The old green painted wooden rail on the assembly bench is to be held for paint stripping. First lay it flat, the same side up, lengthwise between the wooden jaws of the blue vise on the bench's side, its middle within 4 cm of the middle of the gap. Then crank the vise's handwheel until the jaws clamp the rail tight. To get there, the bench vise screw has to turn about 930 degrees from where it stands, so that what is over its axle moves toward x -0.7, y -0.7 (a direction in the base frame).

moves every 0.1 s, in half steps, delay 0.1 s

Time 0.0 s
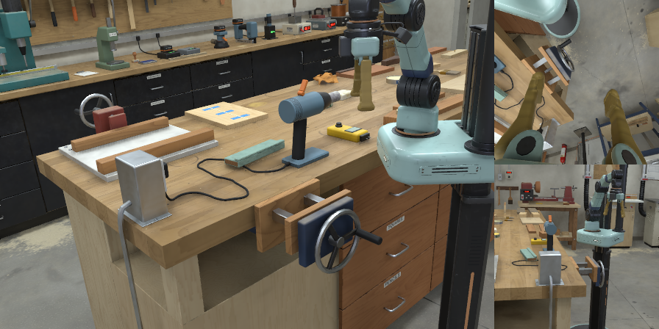C522 R550563482500600500491500400100e580524517

hold
R491504510497504499500
R480510524497512499500
R463518544495520498500
R447526560492528497500
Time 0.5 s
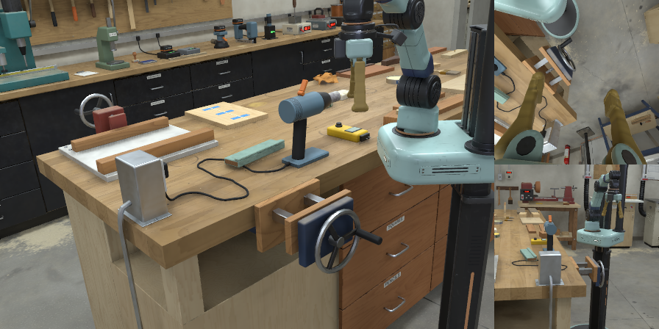C522 R546565487501600498484498401100e580523521

R438532573491532495500
R434534579494536496500
R430534580495538498500
R430534580497538497500
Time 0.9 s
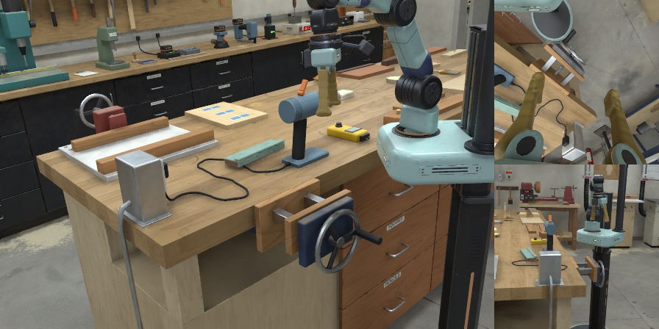C522 R532572502503600491459493409100e576523528

R431534582497538499500
R432534584500538500500
R432534584502538504500
R434532583502538506500
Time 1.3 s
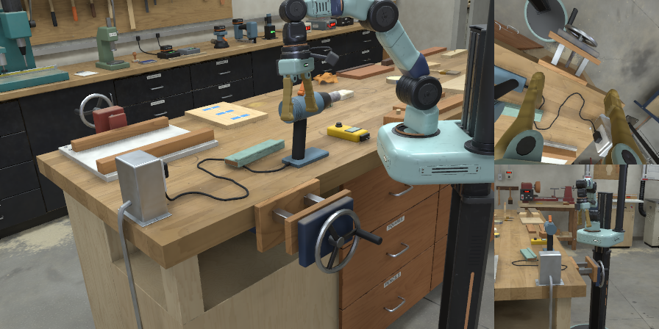C522 R518579520502599488436492423100e568526534

R435532582502538506500
R440534583505538507500
R442534582506538508500
R445534580507538510500
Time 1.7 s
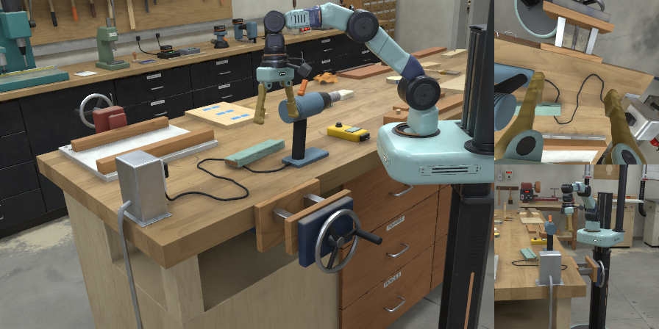C522 R506586537495599490418490443100e560533540

R447532579507538510500
R452532580505538511500
R458530579505536511500
R462528579503536512500
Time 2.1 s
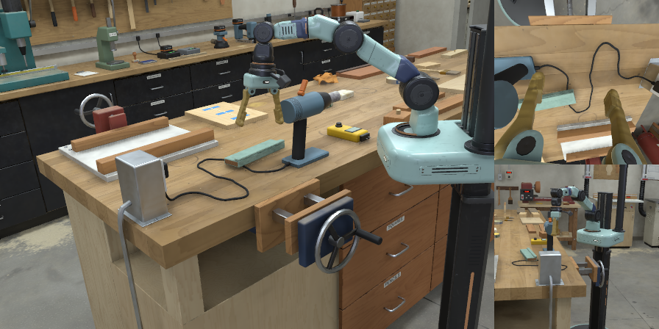C522 R497593553487599495407486466100e554540546

R469526579503538512500
R473526579501538513500
R482524580500538511500
R490522578498538510500
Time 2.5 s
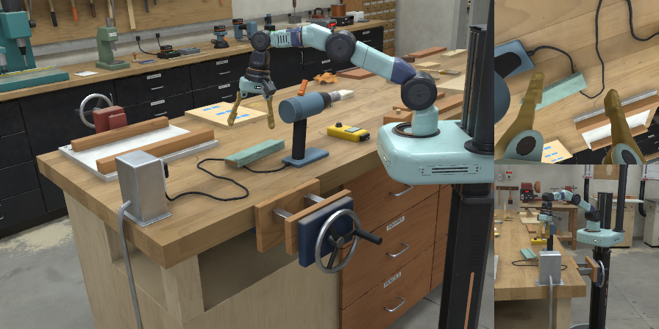C522 R492598570479598500403479492100e552545553

R500520576495538509500
R508520575492536506500
R518518573491536504500
R528520571490536502500
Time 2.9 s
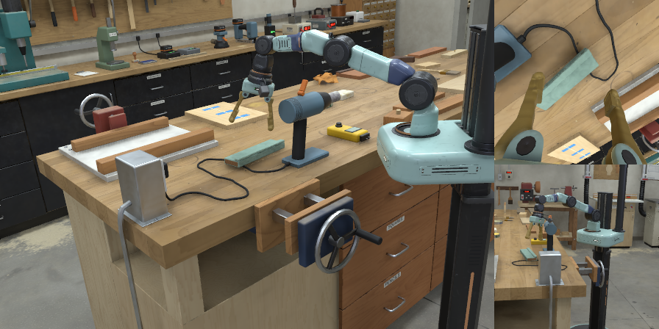C522 R494602585475597500405475519100e554549561

R539520566488536498500
R547522563486536497500
R553522558485534496500
R559524555484534494500
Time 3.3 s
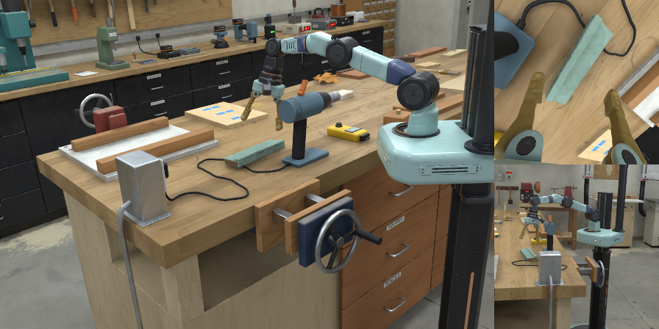C522 R503607598475597497413480545100e558550569

R559524551486532493500
R554522544488528492500
R546518535491522493500
R535512526493516494500
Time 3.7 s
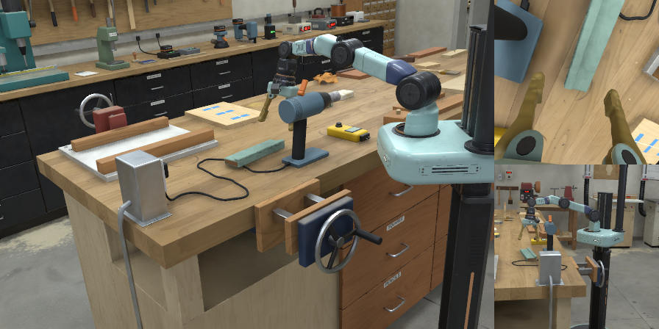C522 R514611608478597492424488564100e562553575

R522508515496510495500
R509504507
hold
R499500498500500500500
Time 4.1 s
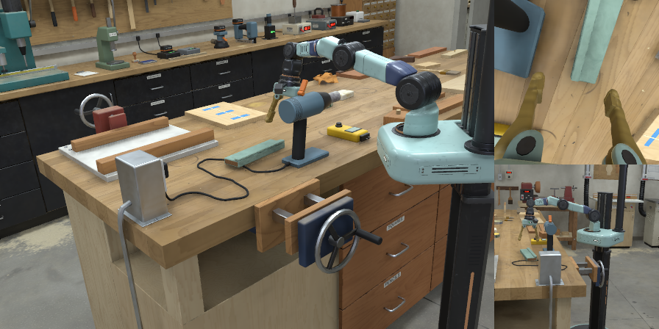C522 R517612610480597491427491567100e563555577

R499500498
hold
R500502500
R496514500
R490528498
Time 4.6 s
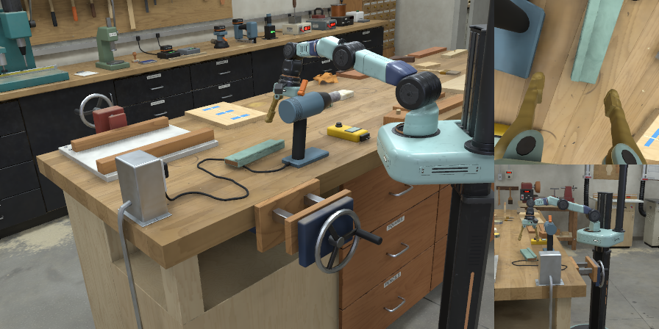C522 R517613610480597491427491567100e563555577

R487542495501498502500
R485548496
R486548497
R488542498
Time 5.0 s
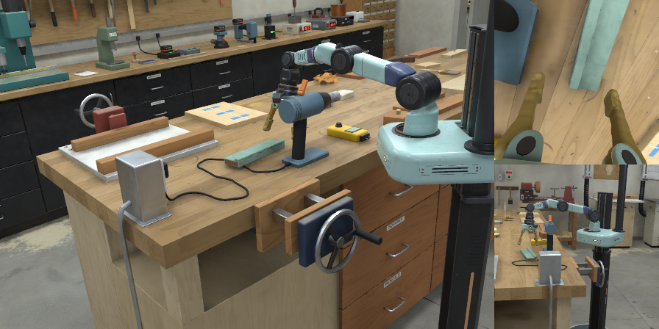C522 R514622609479597491426491567100e561560577

R492532497
R495522498500502500500
R500512496498508496500
R504504494496514495490
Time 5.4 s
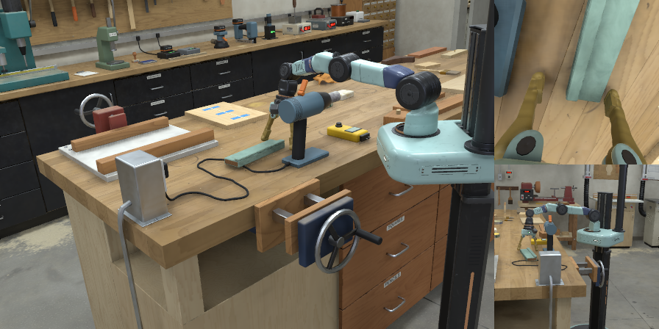C522 R513628608479597491427491568100e560564577

R508502492493518494500
R508500492494518496500
R505500496497510497500
hold
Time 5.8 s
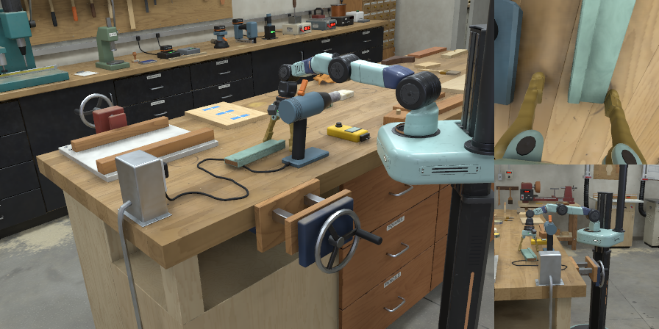C522 R514628607481598489435496576090e560562577

hold
R500500500500500500460
R500500500500500500460
R500500500500500500460
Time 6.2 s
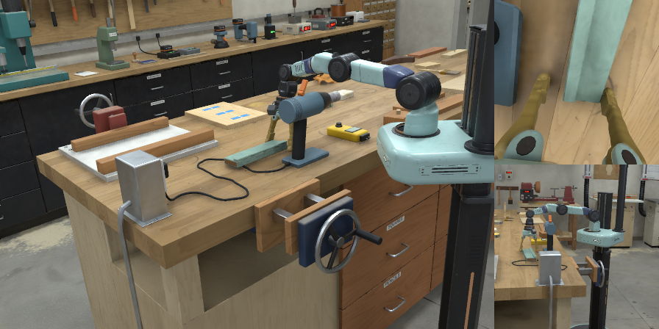C522 R514628607482598489435496576064e560563577

R500500500500500500460
R500500500500500500490
R500500500500500500490
R500500500500500500490
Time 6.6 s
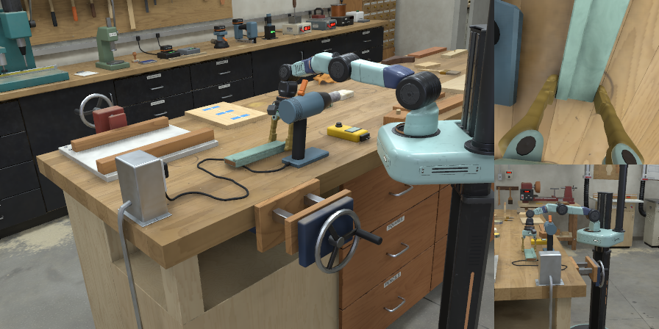C522 R514628607482598489435496576059e560562577

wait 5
R499488498
R501474497
R500460496
R501448493
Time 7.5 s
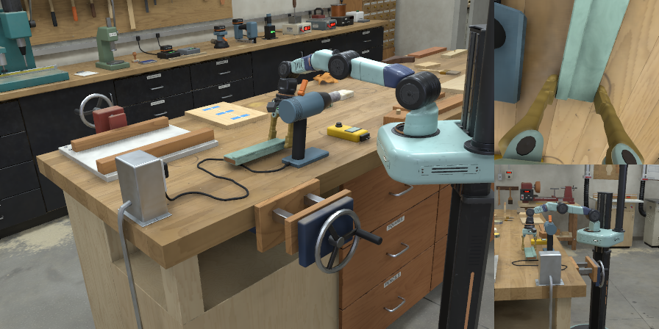C522 R514624606482598489435496576059e560559576

R501442493
R501446493
R501456493
R499466494
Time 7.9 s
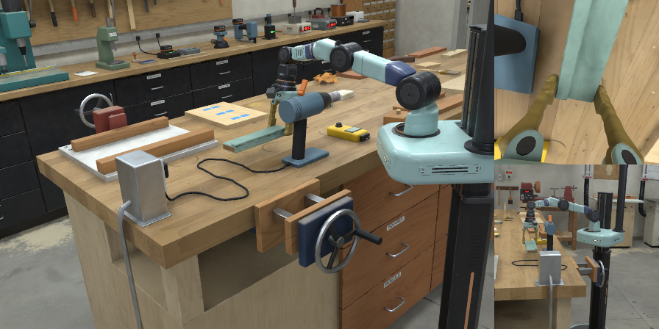C522 R514613605482598490435496576059e561554575

R500480496
hold
hold
hold
R486494488501500502500
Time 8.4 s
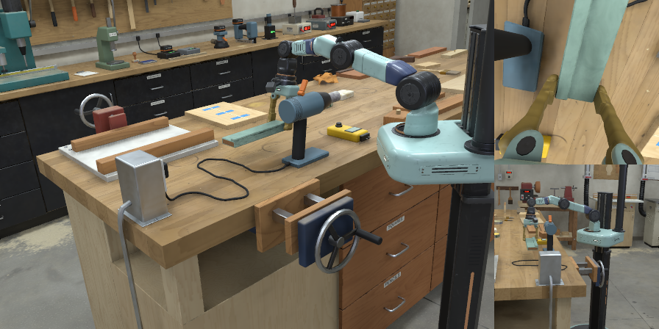C522 R514610604482598489435497576059e561554574

R470490476502500504500
R455484461504500505500
R445480449505500507500
R438476437506500508500
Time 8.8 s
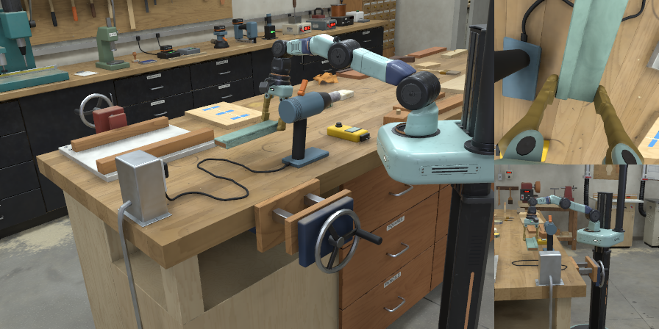C522 R506608597480598493435492576059e558552570

R438476427505500507500
R445474417502500506500
R456472412
R474468409
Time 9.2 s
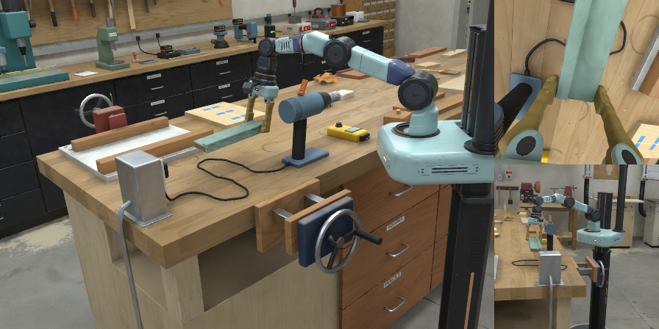C522 R494603580477597496436488576059e553548560

R494464407496500500500
R525464411492500497500
R550468420491500495500
R572476430491500493500
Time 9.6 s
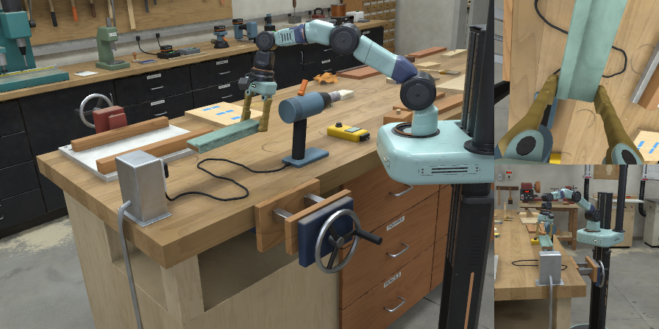C522 R497596562479597494436491576059e558536550

R583484436491500493500
R590492441
R593496447494498496500
R594500451
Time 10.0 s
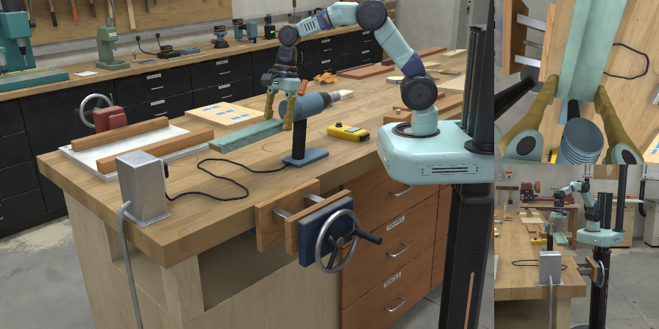C522 R515594549481598490436496576059e574523544

R596502454
R595502459499500498500
R593502462500500500500
R584502468500500500500
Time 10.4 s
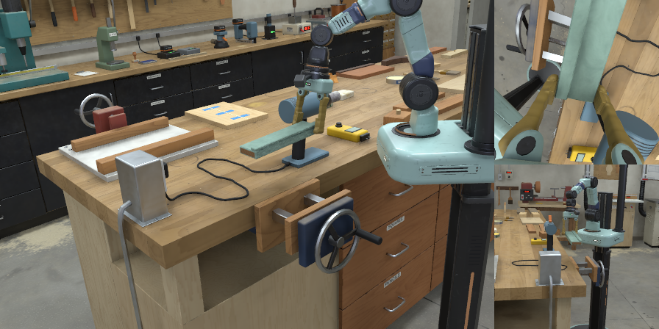C522 R534594540481598490436495576059e592518539

R575502476500500500500
R558502484500500500500
R543502488
R523500492
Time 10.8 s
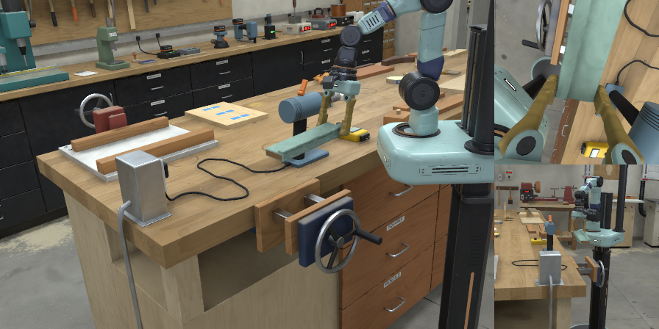C522 R546595536480598491436494576059e605518537

R507500497500500500500
hold
R501500502500500500500
R501498502
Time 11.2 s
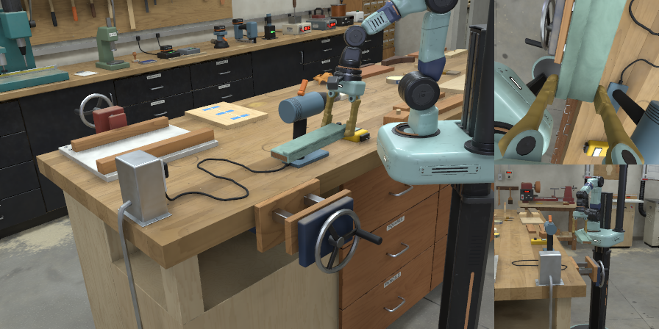C522 R547595536481598491436494576059e606518537

hold
hold
R500502500
R500514500e500514500
R500528500e502530499
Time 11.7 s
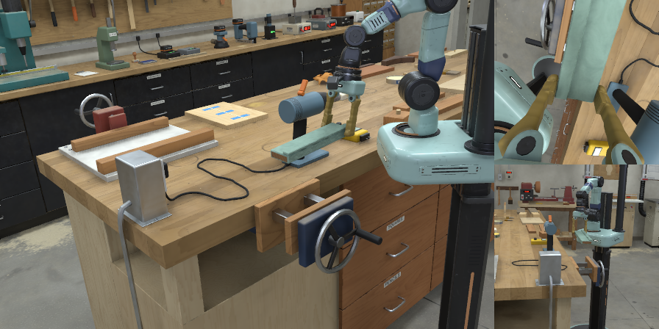C522 R547595536481598491436494576059e605519537

R500542500e500542500
R500552500e498544501
R500552500e498544501
R500544500e500544500
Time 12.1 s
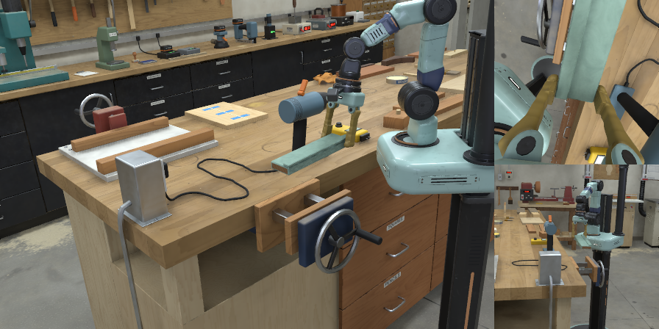C522 R547605536481598491436494576059e605527537

R500542500e502542499
R500540500e502542499
R500538500e502542499
R500538500e504542500
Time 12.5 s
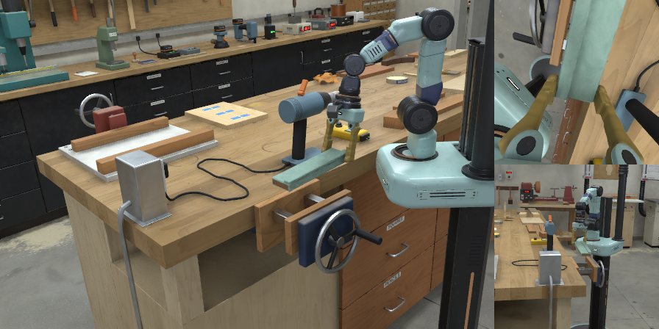C522 R547614536481598491436494576059e605536537

R500540500e503542501
R500540500e502542499
R500532500e506542499
R500520500e508536499
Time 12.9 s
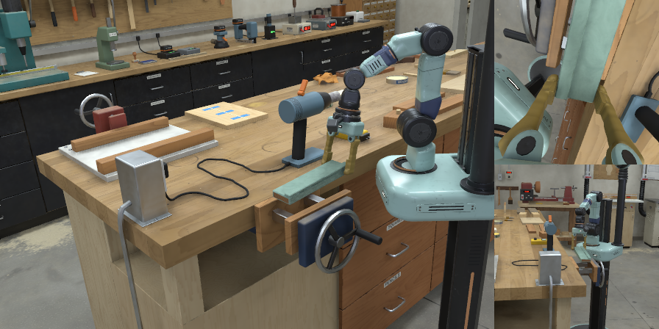C522 R547623536481598491436494576059e605545537

R500506500
hold
hold
hold
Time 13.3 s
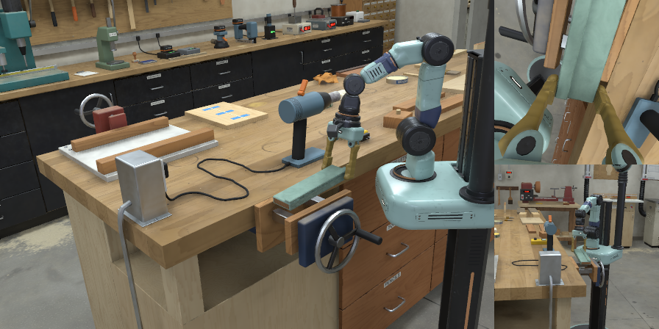C522 R547624536481598491436494576059e606547537

hold
R503514501498500501500
R503528501
R503538501497500499500
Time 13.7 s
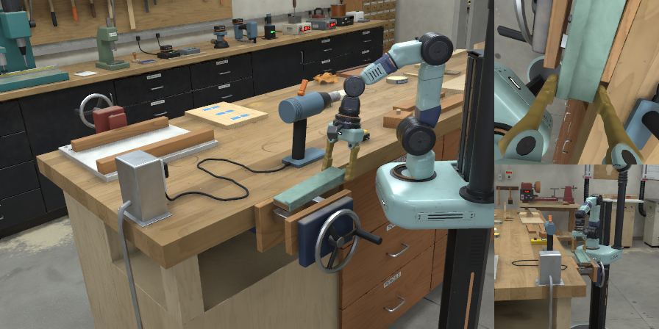C522 R547627536481598491436495576059e604547537

R501538502
R501534502
R502526499
R502514499
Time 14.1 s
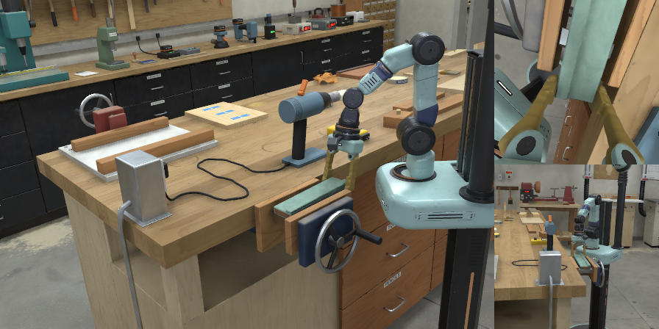C522 R547634536481598489436496577059e600547538

hold
hold
R500502500502500499519
hold
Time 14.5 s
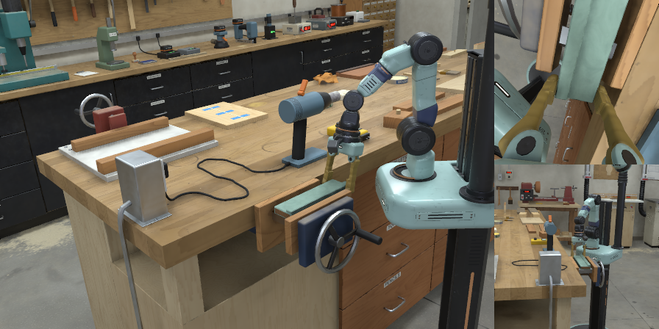C522 R548635536481598490436495577059e600547538

hold
hold
hold
hold
hold
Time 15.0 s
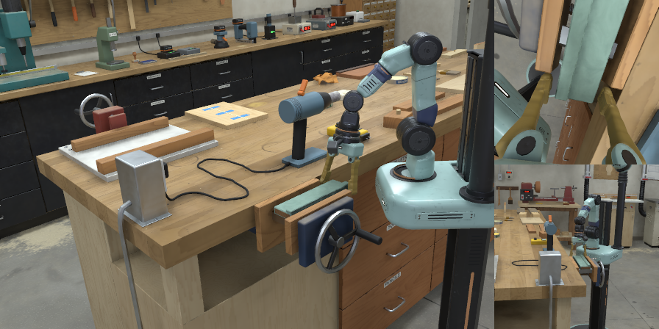C522 R548635536481598490436495576078e599547538

hold
R500480500
R502458499500498500500
R505442491504486498500
R507440480507472495500
